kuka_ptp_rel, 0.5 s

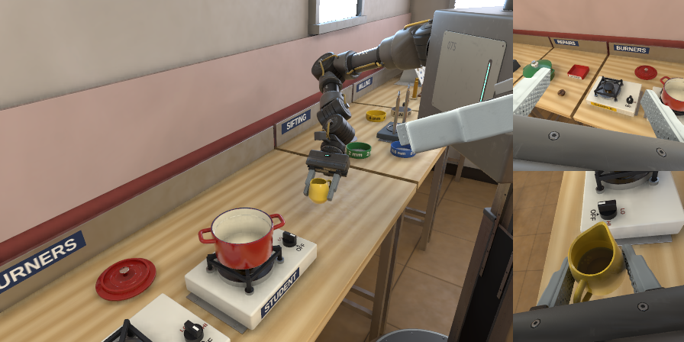R joints 66 52 -112 133 -1 -31 -117, 399 -103 976, 38 72 -58, 88 -47 -1, 55. L joints 64 117 -42 143 -30 -6 -80, 412 446 1357, 93 -20 -31, -30 -89 -34, 110. Torso joints 841. Camera 536 711 1464, 3 -89 -45, -100 -1 -6

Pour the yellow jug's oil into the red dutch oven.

R: PTP_REL {A1 23.74, A2 -21.09, A3 -2.36, A4 -1.80, A5 -22.98, A6 -9.92, A7 49.63}
R: GRIP(45.6)
L: PTP_REL {A1 0.28, A2 0.17, A3 -0.21, A4 0.13, A5 0.05, A6 0.07, A7 -0.01}
